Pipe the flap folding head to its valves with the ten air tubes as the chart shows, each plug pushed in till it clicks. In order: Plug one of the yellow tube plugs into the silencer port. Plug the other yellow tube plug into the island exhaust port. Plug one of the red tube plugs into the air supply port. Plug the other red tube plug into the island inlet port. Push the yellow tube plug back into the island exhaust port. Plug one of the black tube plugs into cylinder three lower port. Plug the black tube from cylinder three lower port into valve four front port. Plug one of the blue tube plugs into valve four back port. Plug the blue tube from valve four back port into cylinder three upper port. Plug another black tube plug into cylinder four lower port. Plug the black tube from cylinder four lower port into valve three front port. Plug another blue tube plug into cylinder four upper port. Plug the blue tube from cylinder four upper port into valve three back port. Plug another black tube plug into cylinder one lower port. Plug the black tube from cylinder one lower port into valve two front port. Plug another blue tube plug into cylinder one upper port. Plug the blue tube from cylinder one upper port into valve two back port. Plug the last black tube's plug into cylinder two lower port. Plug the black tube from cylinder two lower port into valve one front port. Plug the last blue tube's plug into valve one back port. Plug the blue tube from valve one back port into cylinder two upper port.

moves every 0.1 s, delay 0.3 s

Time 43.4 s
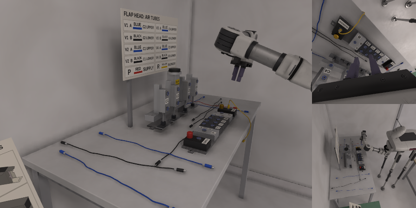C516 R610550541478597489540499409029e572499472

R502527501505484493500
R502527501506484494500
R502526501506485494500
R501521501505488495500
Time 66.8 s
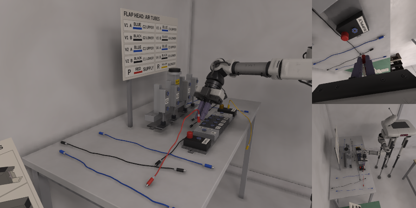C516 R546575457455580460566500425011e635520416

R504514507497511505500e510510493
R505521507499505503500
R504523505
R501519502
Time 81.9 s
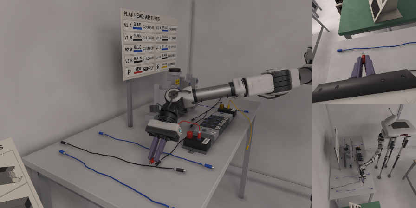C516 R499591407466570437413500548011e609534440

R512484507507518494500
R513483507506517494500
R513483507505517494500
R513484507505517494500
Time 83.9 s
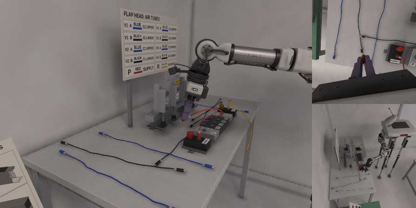C516 R527562428480598504523501597011e629516421

R511498518496517493500
R511498519496517493500
R510499519496517493500
R510500519495517494500
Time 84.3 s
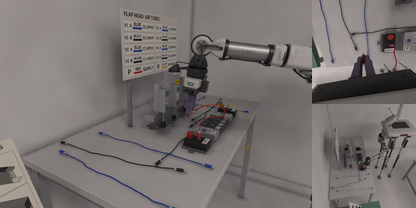C516 R532561435491600504548501588011e626514424

R510500520495517494500
R510500519494517494500
R509500518494516495500
R505500511497510497500
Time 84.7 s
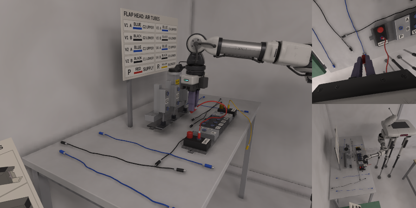C516 R537560444501600498569501573011e624511426

hold
R500500500
R500500500500500500500
R500500501500501500500
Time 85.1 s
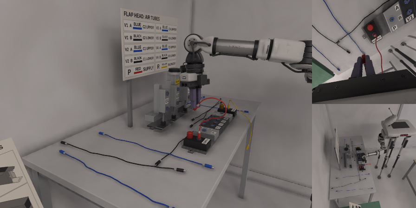C516 R539560450506599491581501559011e622510428

R503500506498506499500
R507500513495513497500
R508500518493516496500
R508501518493517496500
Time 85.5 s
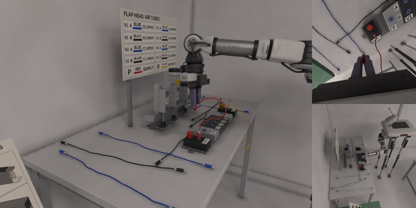C516 R540560450506599491581500558011e622510428

R508501517493517497500
R508501516493517497500
R508502515492517498500
R507503515492517499500
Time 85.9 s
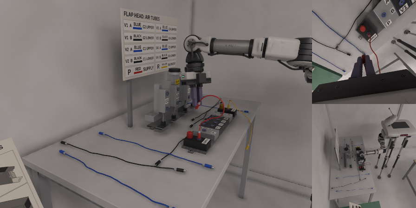C516 R543561457508597479593500536011e621507431

R507503515493517499500
R508504516493517499500
R508506517492517500500
R509507518492517500500
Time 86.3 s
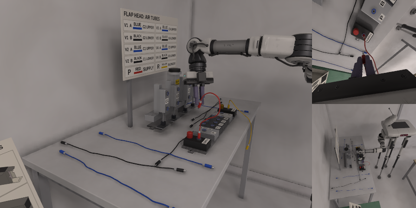C516 R546562464503594466599501511011e620505433

R509508518493517501500
R509509517493517502500
R509510516493518502500
R508511515493517502500e499500501
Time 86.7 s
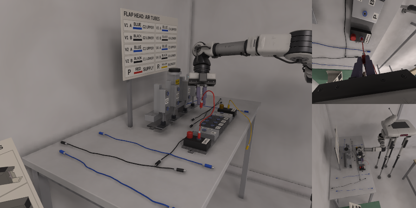C516 R550564471493589456599500485011e619502435

R508512514493517503500e499501501
R508512514493517503500e499499502
R508512514493517504500e499498502
R507512514494517505500e499499502
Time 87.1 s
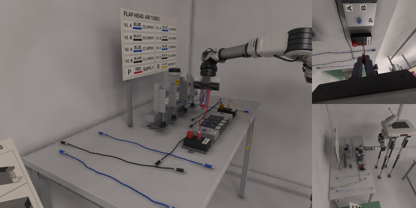C516 R554569478478584450592501460011e619502435

R506513513494517505500e499504499
R505512511494517505500e499515494
R505518509496512503500e496521494
R504525507499505501500e493519499
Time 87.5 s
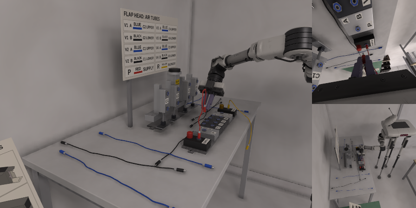C516 R557574483462577450580501440011e619501436

R503524505e492515503
R501520502
R501512500500500500500
hold
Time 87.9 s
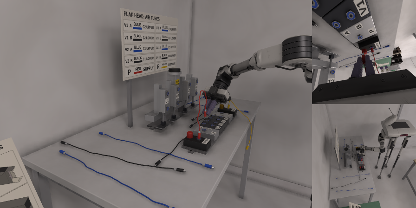C516 R559583487450573453569501427011e616510435

hold
hold
hold
hold
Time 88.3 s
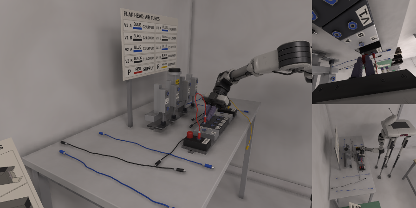C516 R559587488449572453568501427011e615511435

hold
R500505500499500501500
R499510500498500502500
R499513500498500502500
R500513501498500502500
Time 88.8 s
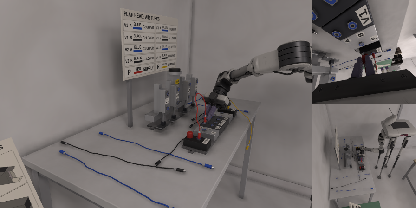C516 R559587488449572453569501427011e616511435

R500512501
R500510500
R500508500
R500506500
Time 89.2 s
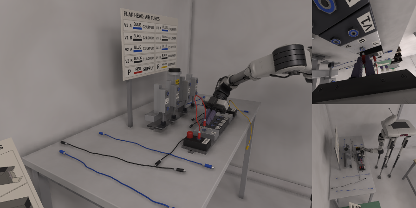C516 R559593488447569451569501427011e613515437

R500505500
hold
hold
R500502500
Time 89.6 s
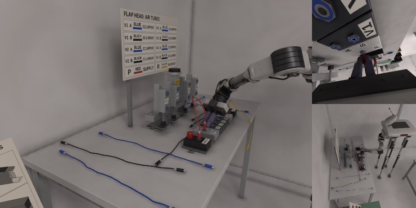C516 R559595488447569451569501427011e612516438

R500503500
R500505500
R500507500
R500509500
R500511500
R500510500
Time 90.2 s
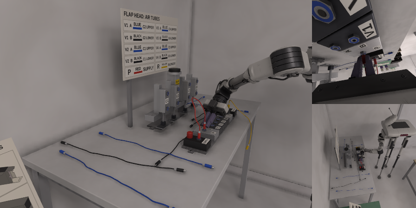C516 R559596488446568450569501427011e612516438

R500509500
hold
hold
R500506500
